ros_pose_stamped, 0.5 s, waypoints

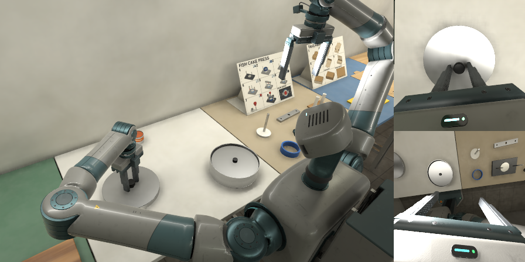R 337 -277 474, 0 0 -100, -34 -94 0, 128. L 590 288 36, 0 0 -100, 42 -91 0, 48. Camera -117 567 882, 60 -51 -61, -62 -78 5
right_pose: {position: {x: 0.3370, y: -0.2768, z: 0.4740}, orientation: {x: 0.985, y: -0.173, z: 0.000, w: 0.000}}
right_gripper: {position: 0.1280}
left_pose: {position: {x: 0.5903, y: 0.2883, z: 0.0357}, orientation: {x: -0.976, y: -0.216, z: 0.001, w: 0.001}}
left_gripper: {position: 0.0483}

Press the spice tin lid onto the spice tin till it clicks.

right_pose: {position: {x: 0.3370, y: -0.2767, z: 0.4740}, orientation: {x: 0.985, y: -0.173, z: 0.000, w: 0.000}}
left_pose: {position: {x: 0.5890, y: 0.2854, z: 0.0556}, orientation: {x: -0.976, y: -0.216, z: 0.002, w: 0.001}}
left_gripper: {position: 0.0227}
